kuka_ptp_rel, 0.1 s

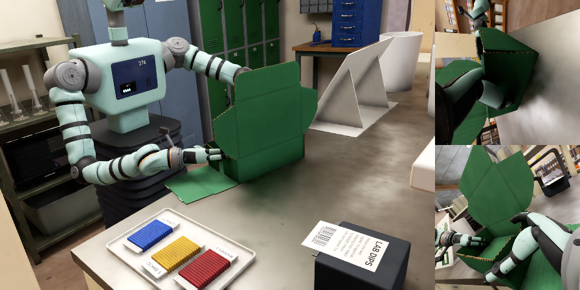R joints 24 14 -8 96 81 -40 43, 555 -63 66, 15 98 -12, 98 -14 11, 81, tips 12 -24 96, 19 99 97, 11 101 97. L joints 60 38 -37 65 110 -66 -80, 650 135 30, 62 -15 -77, 22 98 -2, 6, tips 9 -31 104, 17 -48 105, 4 -50 104. Torso joints 265. Base. Camera 1175 -693 456, -65 65 -39, 73 68 -9

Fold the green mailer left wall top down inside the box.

R: SET_middle({middle_x -0.5, middle_y -1.3, middle_z 0.7})
L: GRIP(0.6)
